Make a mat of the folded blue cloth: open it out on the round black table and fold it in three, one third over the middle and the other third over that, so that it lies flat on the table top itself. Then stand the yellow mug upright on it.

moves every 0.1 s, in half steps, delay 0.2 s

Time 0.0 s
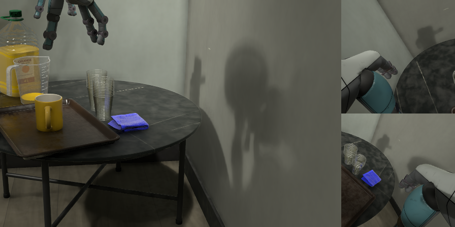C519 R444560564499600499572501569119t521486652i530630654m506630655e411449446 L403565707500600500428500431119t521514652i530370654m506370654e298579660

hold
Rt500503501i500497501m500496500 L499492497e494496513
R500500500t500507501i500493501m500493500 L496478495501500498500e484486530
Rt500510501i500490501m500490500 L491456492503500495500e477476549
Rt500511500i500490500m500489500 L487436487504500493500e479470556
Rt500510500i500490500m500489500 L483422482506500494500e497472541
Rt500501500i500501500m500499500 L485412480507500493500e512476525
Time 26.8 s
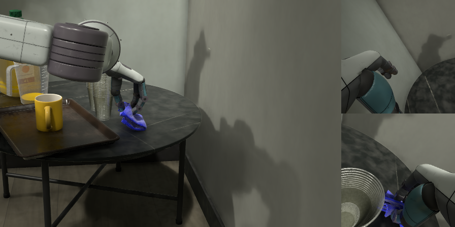C519 R472630639500600500593500537011t521542653i530573655m505572655e456555515 L397531699510599510429514431119t521514652i530370654m506370654e301554726

R530482527493488514500t503525491i500484494m501492496
R541476540491484520500t503525490i499484493m500492496
R550480548488480525500i499484494m500492497e510480560
R554486553485480526500
R554496553485482526500
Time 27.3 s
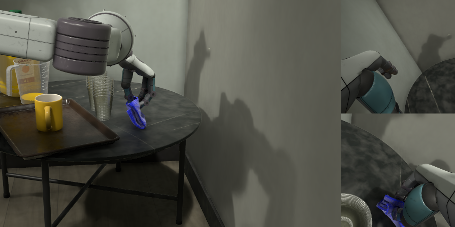C519 R479626646488599492588515546004t522546652i530570653m506570653e457553521 L397531699510599510429514431119t521514652i530370654m506370654e301554726

R553510550487484523500t503525490
R553522547490488518500i499484494m501493497
R550530543492490512500e492510587
R546532538494494506500
R543532533496498502500m500493497
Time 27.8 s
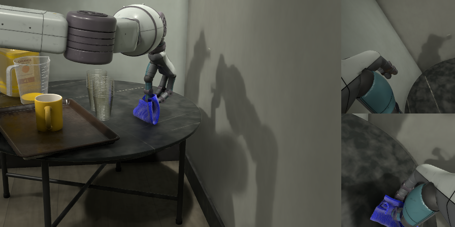C519 R493628659468592477574539555003t522546652i530570654m506569653e458553545 L397531699510599510429514431119t521514652i530370654m506370654e301554726

R537532527
R533530522i500484494
R523522516
R515514510
hold
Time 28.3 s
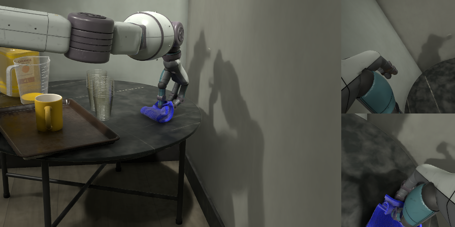C519 R503636667466590474572543555003t522546652i530570654m506569653e454557563 L397531699510599510429514431119t521514652i530370654m506370654e301554726

Rm501493497
Ri499484493
hold
Rm500493497
Rt501516494i500492496m500499498
R502498501t500498499i500506500m500509501
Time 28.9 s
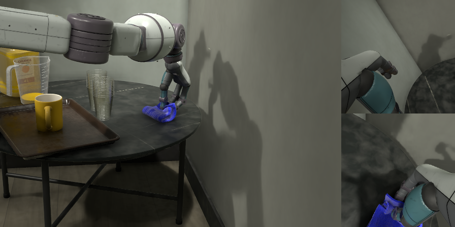C519 R504637668467591474572542555003t522546652i529570654m506569653e453558566 L397531699510599510429514431119t521514652i530370654m506370654e301554726

Rt499486501i500515501m500515501
R500500500t499483501i500515501m500516501
Rt500484501i500512500
Rt500494500i500504500m500504500
hold
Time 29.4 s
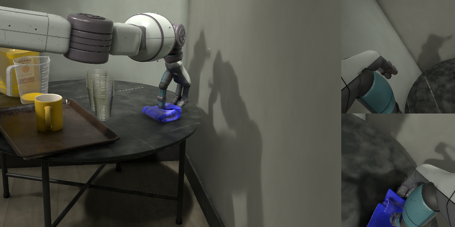C519 R504637668467591474572542555032t521533653i530585655m506585654e453558566 L397531699510599510429514431119t521514652i530370654m506370654e301554726

Ri500499500
R502498501i500499500
R502496501
R503494502501498498500
R505492503502498497500
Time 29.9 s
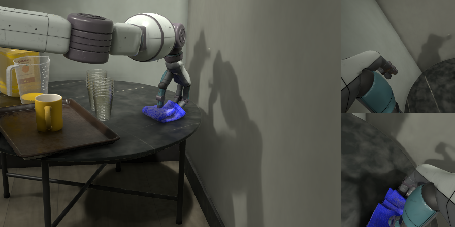C519 R505636668467591474572542555037t521529653i530586654m506587654e453558566 L397531699510599510429514431119t521514652i530370654m506370654e301554726

R507488504508500491500
R507482504513502485500
R508476503517500478500e514484447
R504472505520500475500
R500474500522500471500
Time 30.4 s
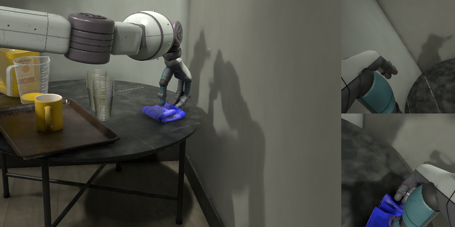C519 R507633670476595481575531558037t521529653i530586654m506587654e455557562 L397531699510599510429514431119t521514652i530370654m506370654e301554726

R497478498522500471500
R495482497517500478500
R495488497512500486500
R498496499
L500500500
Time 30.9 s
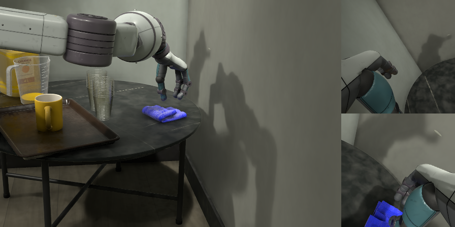C519 R507627670499600498579502561037t521529653i530586654m506587654e457555545 L397531699510599509429514431119t521514652i530370654m506370654e301554726

hold
hold
R497508493i500499500m500499500
R492518487500502500500t500501500m499500500 L500500500
R488530482499504502500t501508499i500495499m500498500e501504488
R487536484499504502500t500502500i500499500
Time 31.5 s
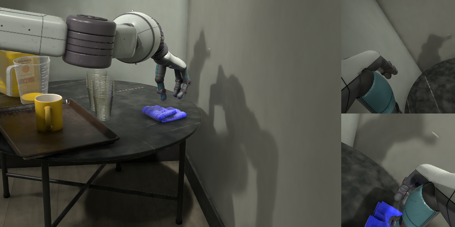C519 R507627670500600500579500561037t521529653i530586654m506587654e457555543 L397531699510599510429514431119t521514652i530370654m506370654e301554726

R491534489499504502500t500505500i500497500
R494530494t500498501i500502501
R497522498
R498514499
Rt500498500
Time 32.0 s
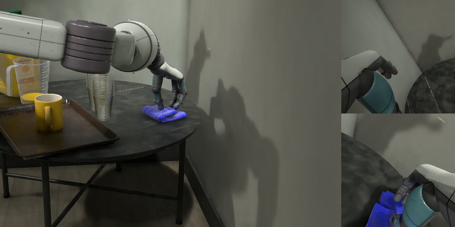C519 R504636666499600499581501558030t522534653i530583654m506585654e457558541 L397531699510599510429514431119t521514652i530370654m506370654e301554726

hold
Rt499498500
hold
Rt500501500i500497499m500499500
R498502499t500504500i500494499m500496500
R497502498i500495500
R498502496t500504500i500497500m500496500
R497500498t500504500i500496500m500496500
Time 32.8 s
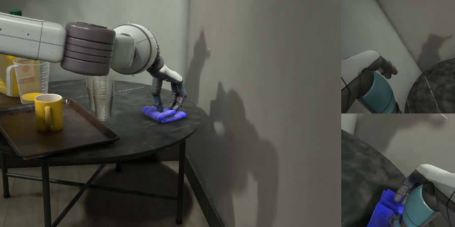C519 R504637666499600499581502559030t521533653i530582654m506583654e457559541 L397531699510599510429514431119t521514652i530370654m506370654e301554726

R495500497t500504500i500496500m500496500
R495502497t500504500i500496500m500496500
R495502497t500504500i500496500m500496500
R495500497t500504500i500496500m500496500
R495500497t500504500i500496500m500496500
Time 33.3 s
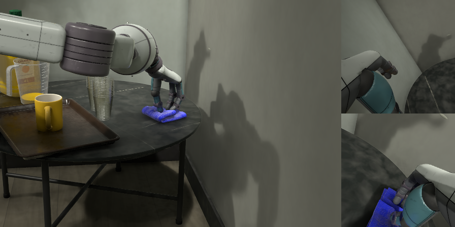C519 R503637665499600499581502559017t521539653i530576654m506577654e457559539 L397531699510599510429514431119t521514652i530370654m506370654e301554726

R498500496t500504500i500495500m500496500
R498500496t500504500i500495500m500496500
R495500497t500504500i500495500m500495500
Rt500504500i500495500m500495500
Rt500504500i500494500m500495500
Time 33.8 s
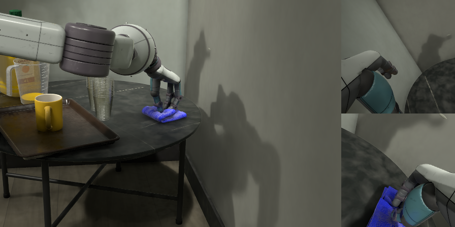C519 R502637664499600499581502559005t522545653i530569655m506571654e457559538 L397531699510599510429514431119t521514652i530370654m506370654e301554726

R500502500t500505500i500493499m500495500
Rt500506500m500494500
R498498499501500498500t500503499m500499499
R493492496502500497500t501514495i499489496m500495497
R487482491504500493500t503525490i499483493m500491495e501490477
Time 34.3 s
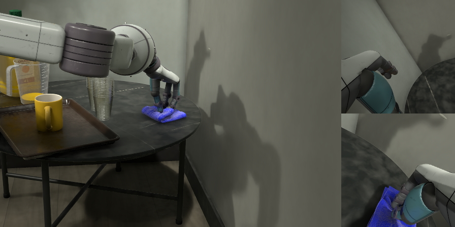C519 R501637664499600499581502559000t521547654i530565655m506565656e457559538 L397531699510599510429514431119t521514652i530370654m506370654e301554726

R482476488507500490500t504532487i499478491m501488495e501488467
R478472483509500487500
R475472483511500488500
R480478487507500493500
R485486490503500495500
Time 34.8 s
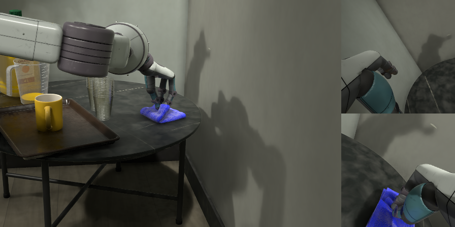C519 R498632661507600504581492558000t520549653i529560654m506563655e457557531 L397531699510599509429514431119t521514652i530370654m506370654e301554726

hold
hold
hold
R500500500
R498500499
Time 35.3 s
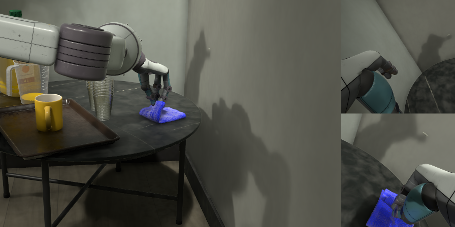C519 R495629659512599508580486558000t520549653i528560654m506563655e457557526 L397531699510599510429514431119t521514652i530370654m506370654e301554726

R492498494
R485498490500498500500
R475498480499496502500
R463502473498496503500e497494469
R457510467499494502500e496494463
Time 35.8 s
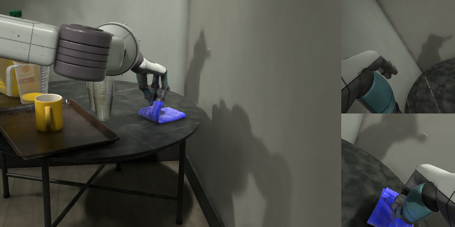C519 R492628658511599508580486559000t520549653i528560654m506563655e457557524 L397531699510599510429514431119t521514652i530370654m506370654e301554726

R455520467500494500500e494500462
R456528468499494502500
R463528473
R473522479
R482514488500498500500
